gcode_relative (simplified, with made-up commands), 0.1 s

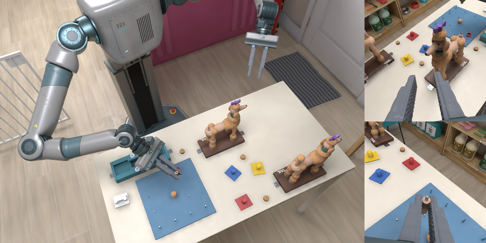R 639 -178 982, 68 36 -65, 47 -88 0, 12. L 518 321 1111, 45 -57 -68, -79 -62 0, 32. Base. Camera 1036 -337 2018, -48 26 -84, 58 81 -8

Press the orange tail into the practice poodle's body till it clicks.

T1 G91 G1 X-7.8 Y20.4 Z6.9 A-0.1 B0.0 C1.4 S0.0
